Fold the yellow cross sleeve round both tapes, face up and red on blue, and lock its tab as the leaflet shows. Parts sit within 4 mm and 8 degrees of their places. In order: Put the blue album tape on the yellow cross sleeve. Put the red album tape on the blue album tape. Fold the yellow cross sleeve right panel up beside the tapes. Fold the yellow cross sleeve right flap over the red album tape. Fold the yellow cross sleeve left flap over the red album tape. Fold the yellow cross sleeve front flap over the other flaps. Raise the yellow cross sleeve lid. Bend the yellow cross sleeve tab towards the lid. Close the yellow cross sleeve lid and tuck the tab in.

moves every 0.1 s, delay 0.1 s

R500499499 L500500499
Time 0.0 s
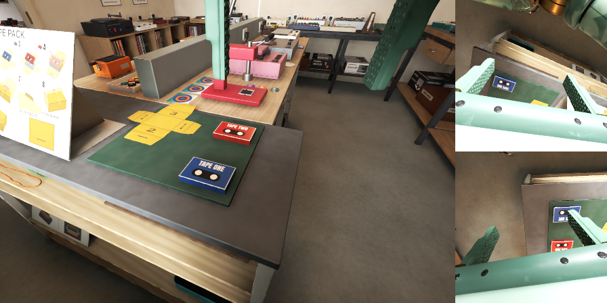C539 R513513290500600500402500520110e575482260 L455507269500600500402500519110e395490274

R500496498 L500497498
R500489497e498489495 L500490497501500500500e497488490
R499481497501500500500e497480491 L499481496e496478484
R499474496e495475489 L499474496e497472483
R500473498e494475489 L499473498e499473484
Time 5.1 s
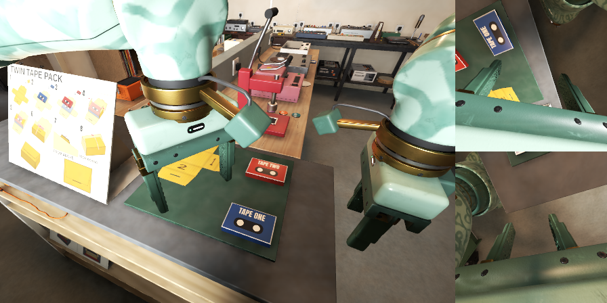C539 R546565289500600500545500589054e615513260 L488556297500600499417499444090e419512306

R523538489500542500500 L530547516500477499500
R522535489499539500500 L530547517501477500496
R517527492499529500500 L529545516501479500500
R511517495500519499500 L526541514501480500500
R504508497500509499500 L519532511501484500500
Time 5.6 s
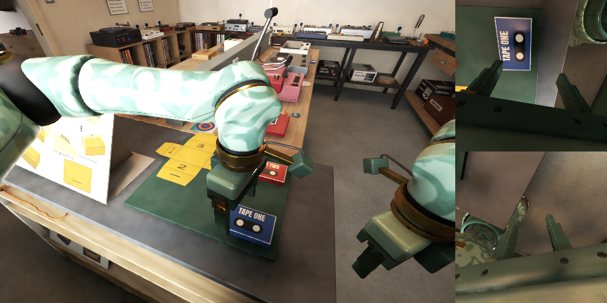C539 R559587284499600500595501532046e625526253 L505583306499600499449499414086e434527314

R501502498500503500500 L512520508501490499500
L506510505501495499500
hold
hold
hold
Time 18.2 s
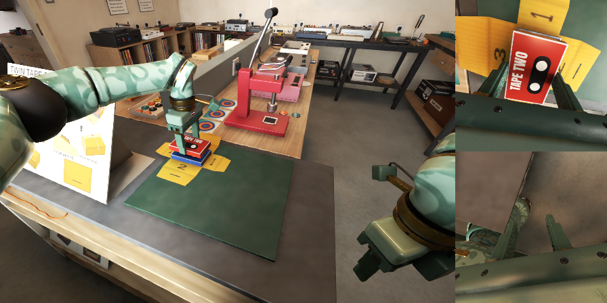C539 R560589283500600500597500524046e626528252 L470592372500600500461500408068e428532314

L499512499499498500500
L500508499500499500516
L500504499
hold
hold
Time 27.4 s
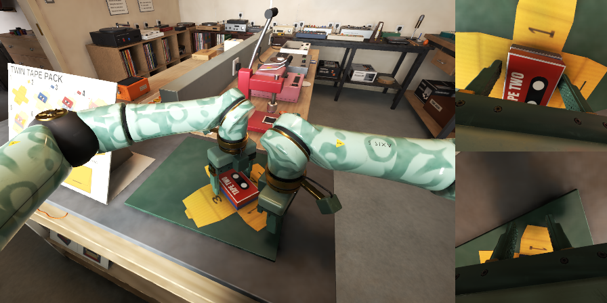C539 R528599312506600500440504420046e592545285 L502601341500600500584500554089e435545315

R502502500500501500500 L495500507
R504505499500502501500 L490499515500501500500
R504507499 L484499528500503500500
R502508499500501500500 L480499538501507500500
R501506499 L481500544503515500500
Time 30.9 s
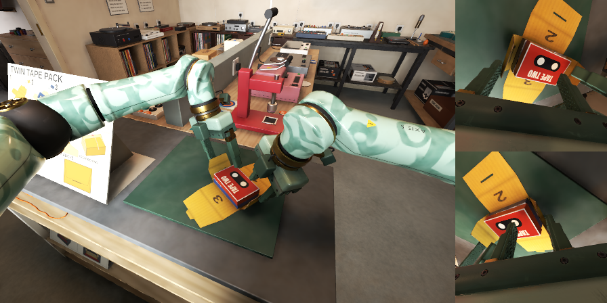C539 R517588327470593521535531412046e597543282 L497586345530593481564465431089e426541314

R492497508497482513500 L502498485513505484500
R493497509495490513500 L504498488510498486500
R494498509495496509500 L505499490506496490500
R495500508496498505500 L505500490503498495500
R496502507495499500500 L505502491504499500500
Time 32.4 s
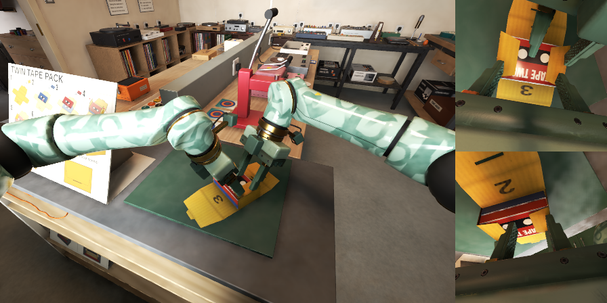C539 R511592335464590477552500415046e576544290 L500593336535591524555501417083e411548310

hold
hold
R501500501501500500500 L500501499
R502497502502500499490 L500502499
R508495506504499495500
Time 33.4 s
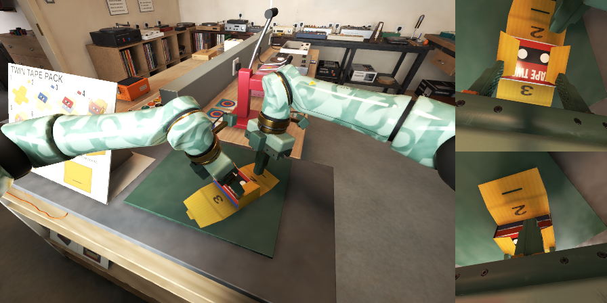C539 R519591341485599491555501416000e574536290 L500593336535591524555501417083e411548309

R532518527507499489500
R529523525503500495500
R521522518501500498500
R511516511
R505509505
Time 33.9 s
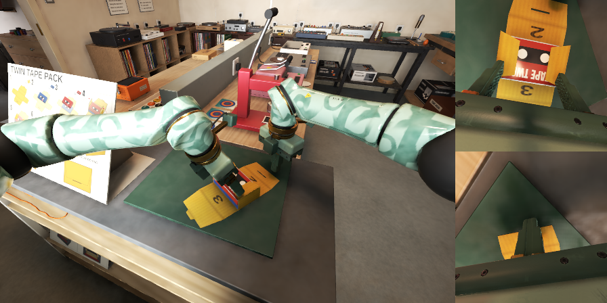C539 R535601354504600502557500418000e570538291 L500593335535591524555501417083e411548309

R502505501
hold
hold
R499502499
R499503500
hold
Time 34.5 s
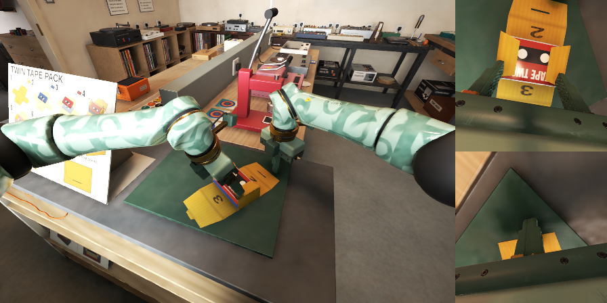C539 R536603355503600502557500418000e570540291 L500593336535591524555501417083e411548310

hold
R493502497
R487500494500499500500
R487496494 L500502500
R494494498
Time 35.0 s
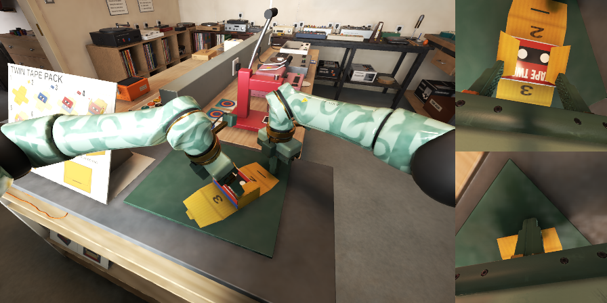C539 R533603354504600502557500418000e569540291 L500593335535591524555501417083e411548310

R501498502
R504504503
R501504501
R496501497
R495496496
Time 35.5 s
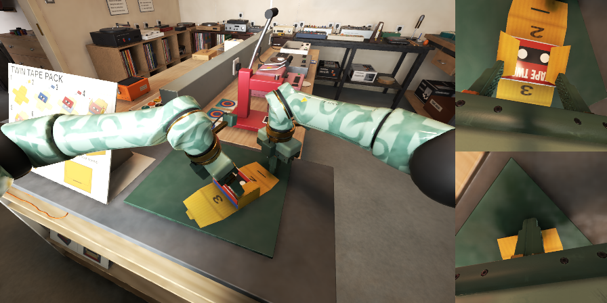C539 R533603354504600502557500418000e569540291 L500593335535591524555501417083e411548310

R497492498500500501500
R497487498
R496483497498500502500
R494481496497500504500
R492480495496500506500
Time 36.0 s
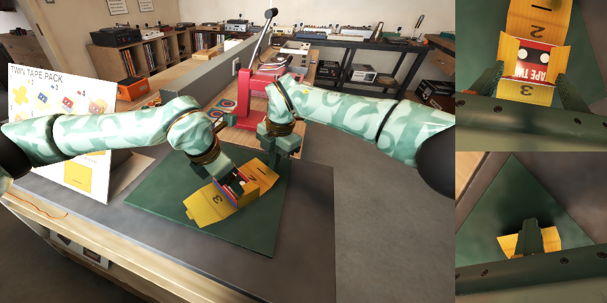C539 R532597353502600501557500418000e569537291 L500593335535591524555501417083e411548310

R491480493497500506500
R490482492499500507500
R490487489504501510500
R490492486509502515500
R489496482513503521500
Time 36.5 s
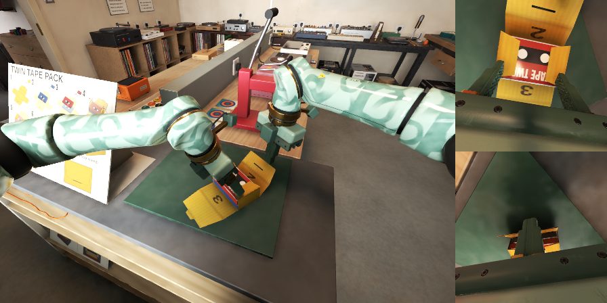C539 R527588349487599503556509418000e575534290 L500593335535591524555501417083e411548309

R489499481516504525500
R489500481517505527500
R490501482515506526500
R489501483512506521500
R489501486510504514500
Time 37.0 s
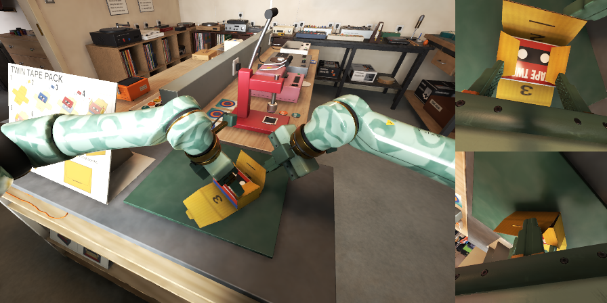C539 R522588340450580532535553422000e603550277 L500593335535591524555501416083e411548310

R489503489508502505500
R491504493507500495500
R492506494508500488500
R494506495510499484500
R496506497510499484500
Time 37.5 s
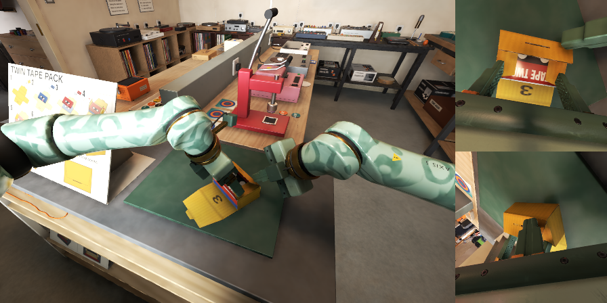C539 R518589336451575545533564430000e607555274 L500593335535591524555501416083e411548310

R498506498509500486500
R499507499506500490500
R499507499
R500505500500499498500
hold
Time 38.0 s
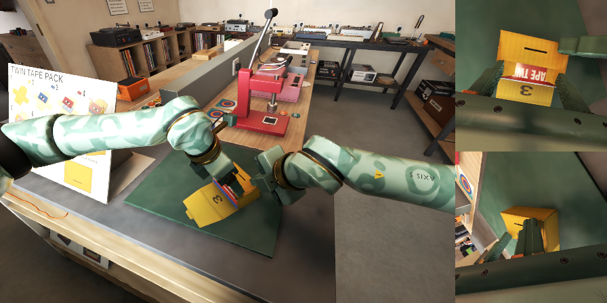C539 R516591335466576556546565439000e603551278 L500593336535591524555501416083e411548310

hold
R500505500499500499500 L500500500
R500506500 L499497499499500500494
L494494495496500504500
L486492490493499509482
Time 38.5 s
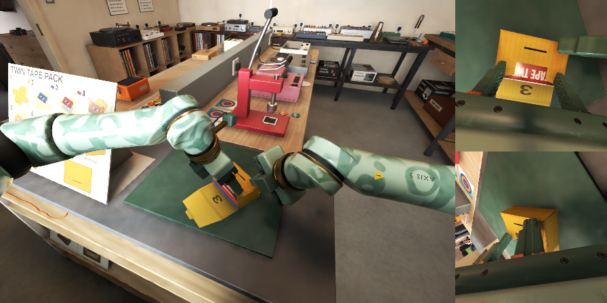C539 R516591335466575556546565440000e603551278 L500592335534591523555501416077e411548310

L476494484489499515500
L468498478486499520485
L463504474486499521500
L461511473488499518500
L462520475492500512500
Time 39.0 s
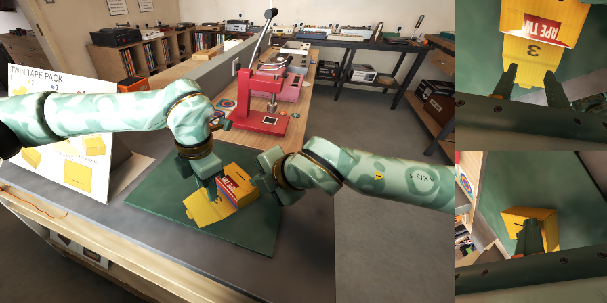C539 R516591335466575556546566440000e603551278 L485592324505600503557500418044e412538310

L468525479496500506500
L477523485498500503500
L486518490
L494511496
L498506499
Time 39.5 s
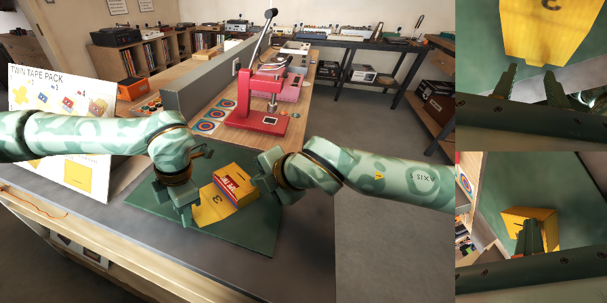C539 R516591335466575556546565440000e603551278 L472602316496600498557500418044e404541307

L500502500
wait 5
L500501501
hold
hold
L506501503
L512501505
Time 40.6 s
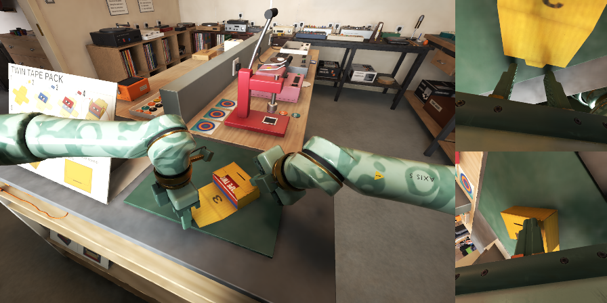C539 R516591335466575556546566440000e603551278 L472603316496600497557500418043e404542307

L511497505
L504495502
L499498499
R499506499 L496504497
L498505499
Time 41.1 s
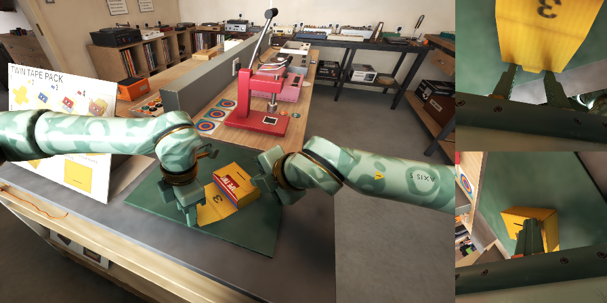C539 R516591335466575556546566440000e603551278 L475603317496600497557500418044e407542308

L503501503
L505496504
L504491502500500499500
L504484503501500498500
L506479504502500497500
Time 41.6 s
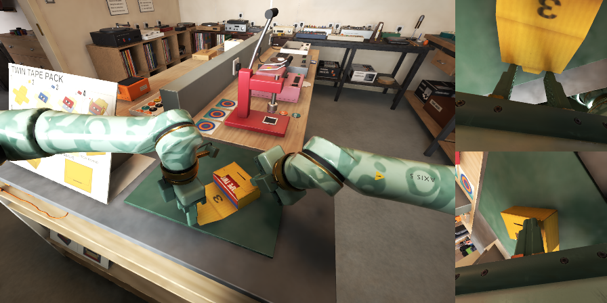C539 R517591335466575556546566440000e603551278 L475601317496600497557500418044e407541308

L508476505503500495500
L510475507504500494500
L512476508505500493500
L514479509506499492500
L514483510506499492500
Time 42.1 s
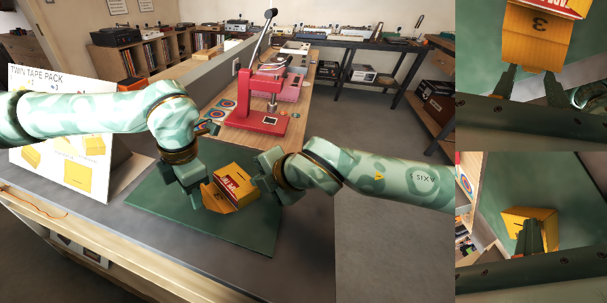C539 R516591335466575556546566440000e603551278 L480589320505600504557500418043e406537308

L515486511505500492500
L515490511505500492500
L512493509505500492500
L504494503503498494500
L496494497501494496495
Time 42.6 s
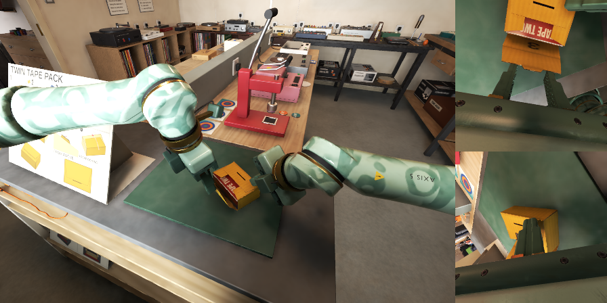C539 R516591335466575556546566440000e603551278 L487583325519597513557500418044e406537308

L490496493498485496500
L489498492496475494500
L490502494494467492500
L492504496493463490495
L493506496492461489500
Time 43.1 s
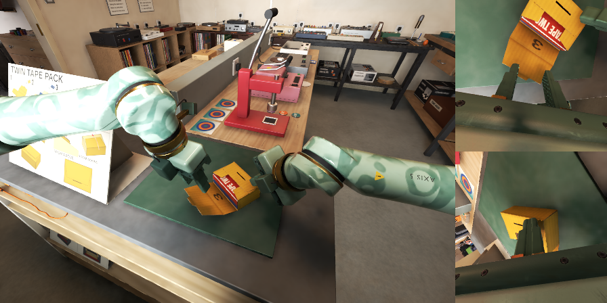C539 R516591335466575556546566440000e603551278 L482582322524596516585488448034e400540304

L493506496491460488500
L493506496491461488500
L494506496490461488496
L494506496490463488500
L494505496490466488500
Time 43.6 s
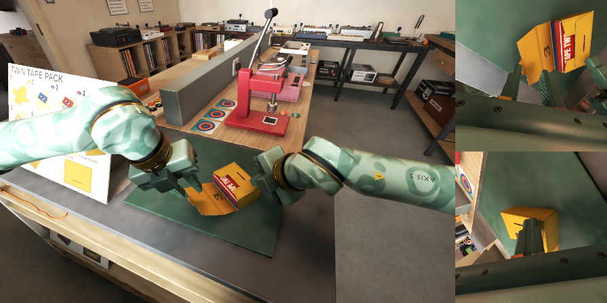C539 R516591335466575556546566440000e603551278 L479585320531593521592465519030e393549299

L495504497492474491500
L497503499495482494500
L499501499498491497500
hold
hold
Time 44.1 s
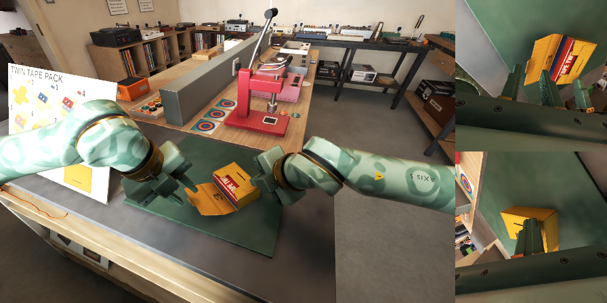C539 R516591335466575556546566440000e603551278 L477587319534591525574458552030e389554295

hold
L501506501500501500500
L501512502500502500493e499502499
L502513502
L502510502
L502506501
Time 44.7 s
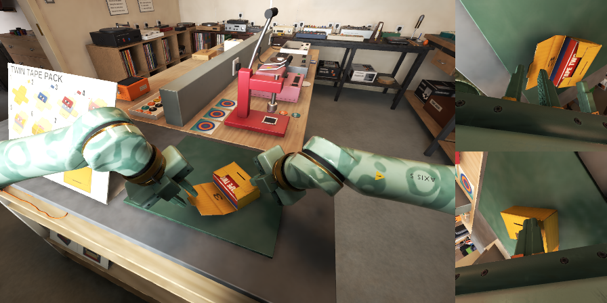C539 R516591335466575556546566440000e603551278 L478590320535591524575458551023e389555295

L501503500500500500477
hold
hold
hold
L501500501499500501500
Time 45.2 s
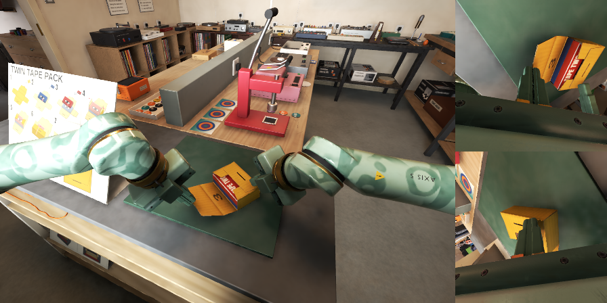C539 R516591335466575556546566440000e603551278 L478592320535591524575458551000e390555295

L500502500496500506500
L499505499492500512500
L499509499487500520500
L499511498483500525500
L500512499481500528500
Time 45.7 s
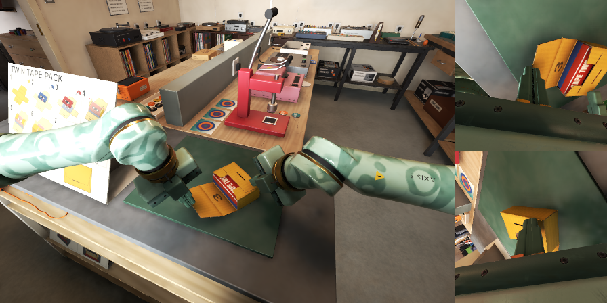C539 R516591335466575556546566440000e603551278 L477594319519597513581477554000e398552302

L500513498481500529500
L500510499483500526500
L501507499486500522500
L501504499489500517500
L501502499492500512500
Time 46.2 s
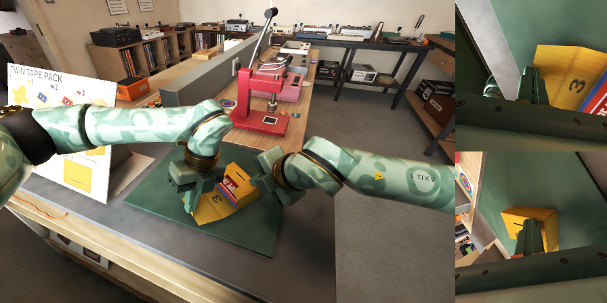C539 R516591335465575556546566440000e603551278 L477599319471594480577535553000e423542314

L500500500496501507500
L500500500499501503525
L500499499503501497500
L499497499507501491529
L499494500512500482500
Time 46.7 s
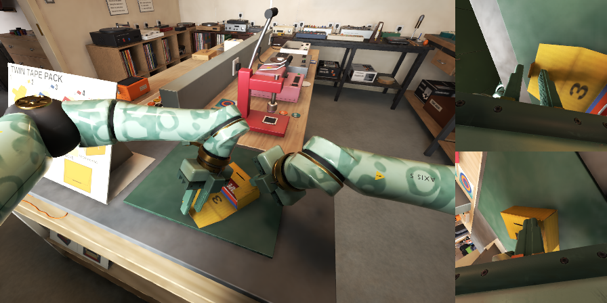C539 R516591335465575556546566440000e603551278 L477600319462589474573546550025e430540315

L501491501516500475500
L500485502518500472500
L499482501516500475500
L497487498510499484500
L494496495503500492500
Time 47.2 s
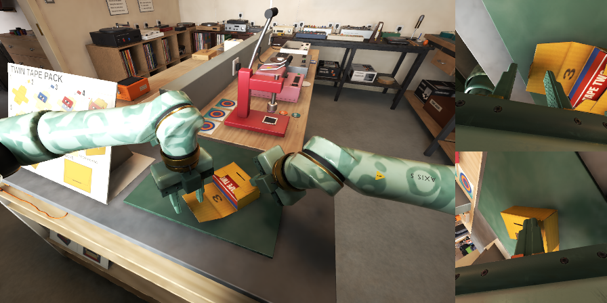C539 R516591335465575556546566440000e603551278 L477594319501600501583498556044e406547307

L489501492500500495500
L485502489499500495500
L486502490499500496500
L490501493499500497500
hold
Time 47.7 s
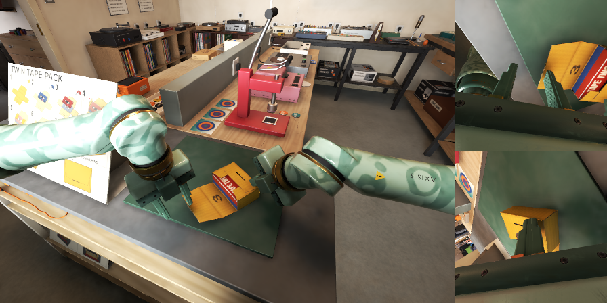C539 R516591335465575556546566440000e603551278 L471593315513599504582487556044e395550300

hold
hold
L497516496495501502500
L495530494491501503500
L498523497492500501500
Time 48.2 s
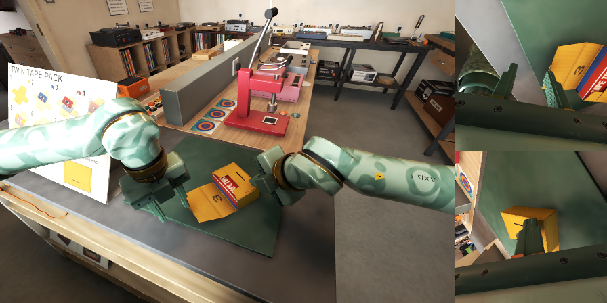C539 R516591335465575556546566440000e603551278 L470594314514599503582487556044e393551299

L504505502495500499500
L509491506497501497500
L512482508498501496500
L517472512499500494500
L524467517500500492500
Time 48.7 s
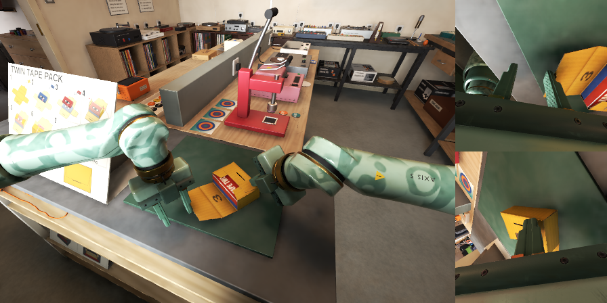C539 R516591335466575556546566440000e603551278 L472598314515598491583492556043e395553300

L529472520500502490500
L531478522501503490504
L529486522501505491500
L527493520501507493505
L524500519502508495500
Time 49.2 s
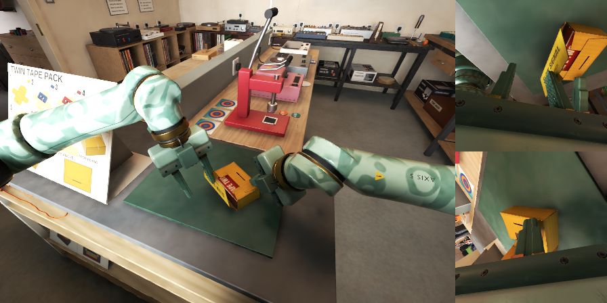C539 R516591335466575556546566440000e603551278 L486585324530595490583479552047e404551306

L520506516502508495504
L514510513502509495500
L509512510503509496496
L508514509503508497500
L508514507501507497494
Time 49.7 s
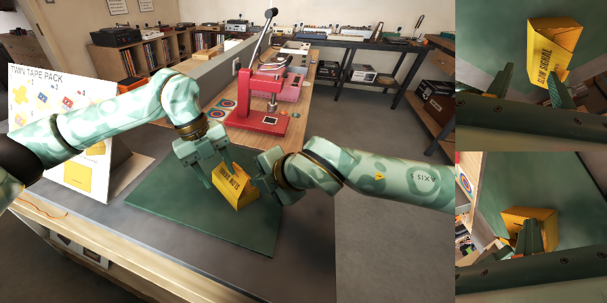C539 R516591335466575556546566440000e603551278 L495588332536592487588471537052e412553309

L507510505
L505507503
hold
L499501499
L497500498
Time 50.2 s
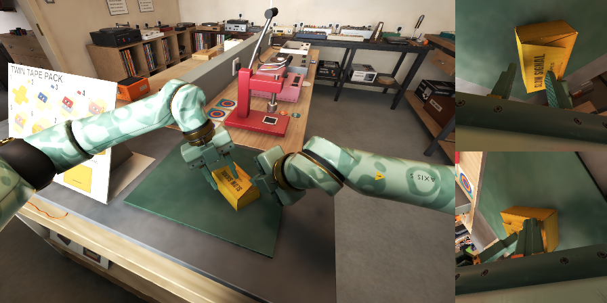C539 R516591335466575556546566440000e603551278 L498592335538591486589468531046e415556310

L496500497
L497500498
hold
hold
L500501500
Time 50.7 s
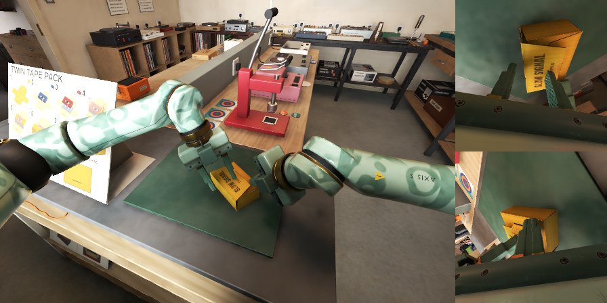C539 R516591335466575556546566440000e603551278 L497592334538591486589468531046e413556309

hold
L500502500
L499502500
hold
L499501500
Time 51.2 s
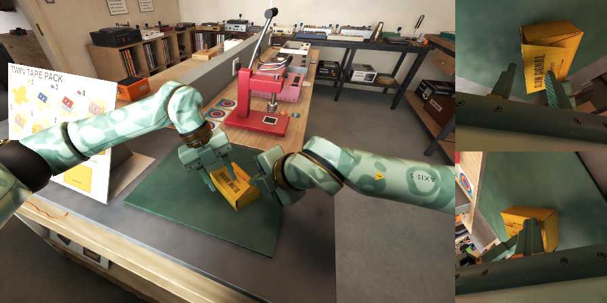C539 R516591335465575556546566440000e603551278 L496593334538591486589468531046e413556309

L499501500
L500501500
hold
L501501501
L502501501
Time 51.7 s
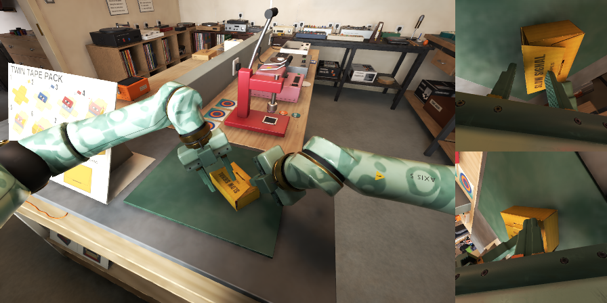C539 R516591335465575556546566440000e603551278 L496593333538591486589468531046e413556309

L503500502
L504501503
L505501503
L505501503
hold
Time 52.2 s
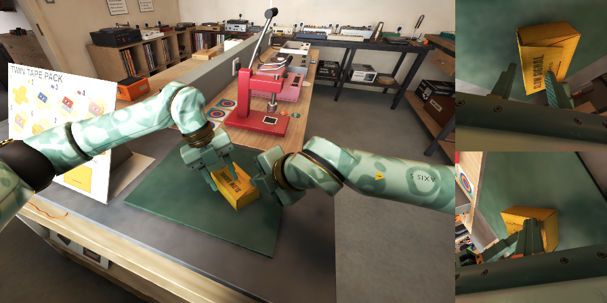C539 R516591335466575556546566440000e603551278 L498593334538591486589468531046e415556310

L501501501
hold
L500502500
hold
hold
R502499500 L499494501
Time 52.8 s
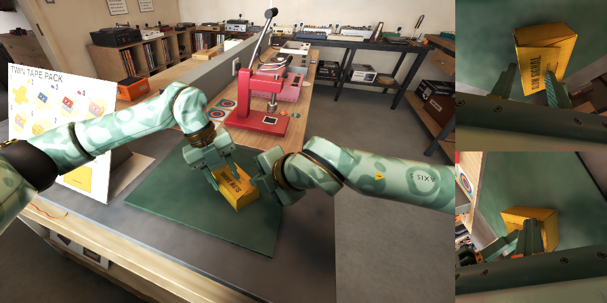C539 R516591335465575556546566440000e603551278 L499594335538591486589468531046e416556310

R505489498 L495485503
R514472494 L487468507
R521458488500500499540 L480457510500500500514
R522460487500500499540 L479460511
R518469490499500500540e514479488 L482470509
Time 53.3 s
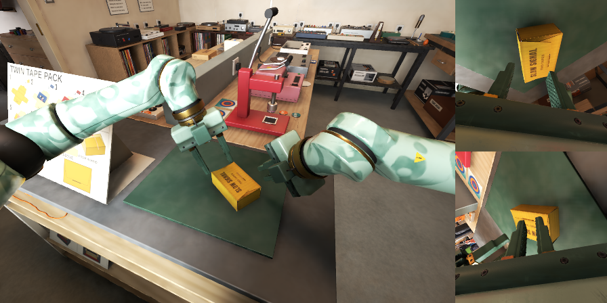C539 R522578331466576556547565440031e607545275 L493580338538591486589467532060e413549310

R510484496499500500520 L490484505
R503495499
L500500500
hold
hold
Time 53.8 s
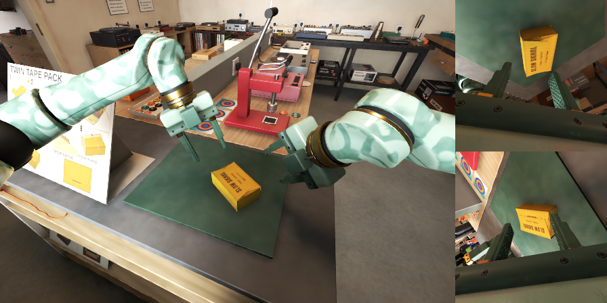C539 R526572329466577555547564439060e611539271 L489574340538591486589468532060e411544310

L500500499
hold
hold
hold
hold
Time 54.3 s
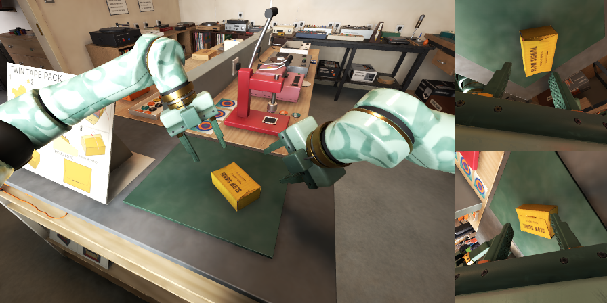C539 R526572329466577555547564439060e611539272 L489574340538591486589468532060e411544310

hold
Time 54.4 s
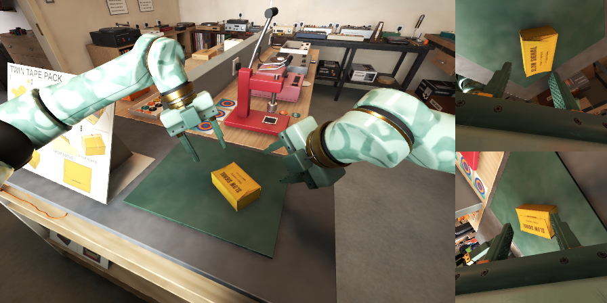C539 R526572329466577555547564439060e611539272 L489574340538591486589468532060e411544310

hold
hold
hold
hold
hold
hold
R500499499
done
